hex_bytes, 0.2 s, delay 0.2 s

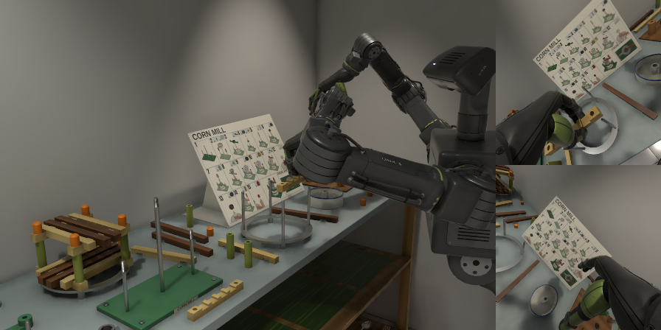R 252 240 1503, 1 100 0, -92 1 38, 96, tips 15 -12 123, 23 106 124, 6 106 125, -10 40 67, -21 39 60. L 138 365 1252, 0 100 -1, 76 0 -65, 14, tips 15 -32 124, 24 -62 125, 6 -60 126, -10 -43 56, -22 -42 50. Base. Camera 545, -1 26 97, 100 2 0

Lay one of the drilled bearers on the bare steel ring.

800800800800800800000800800800800800800800800800800800800800800800800800800800800800FEE800800800800800800800800800800800800800800800800800800
